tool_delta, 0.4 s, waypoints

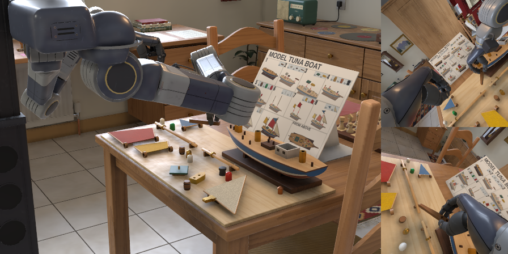R 63 531 1622, -1 100 0, 35 1 94, 10, tips 15 36 123, 24 61 125, 7 61 125, -10 42 56, -22 42 51. L -105 389 1719, 33 94 10, -90 34 -27, 0, tips 15 -42 124, 24 -50 125, 6 -50 125, -10 -41 60, -22 -41 55. Base. Camera 651, 0 32 95, 100 1 0

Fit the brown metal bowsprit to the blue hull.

R480523493500500535490t501513496i499493498m499493497r500500500l501499500 L500500500500500500501t500497499i500502500m500502500r500500500l500500500 B500500500
